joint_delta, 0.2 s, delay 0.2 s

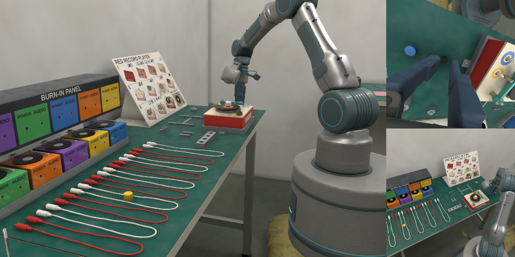R joints 52 34 88 8 66 -50, 407 -424 44, 1 19 -98, 9 98 20, 24. Torso joints 18. Base. Camera 205 1051 382, 26 -92 -29, -96 -27 -1

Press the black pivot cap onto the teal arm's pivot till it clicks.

R501502502500496499504 B500500500
